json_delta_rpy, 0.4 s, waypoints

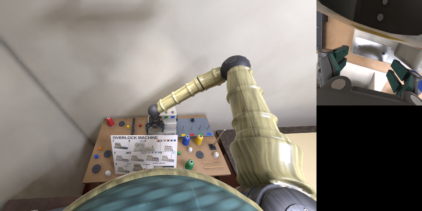R 632 -108 118, 0 0 -100, -18 -98 0, 107. Base. Head -13 46. Camera 129 -19 922, 68 -16 -72, -22 -97 0

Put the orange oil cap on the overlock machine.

{"arm": {"position": {"x": 20.5, "y": 40.9, "z": 107.7}, "rotation": {"roll": -0.2, "pitch": 0.3, "yaw": -3.4}, "grip": 0.84}}
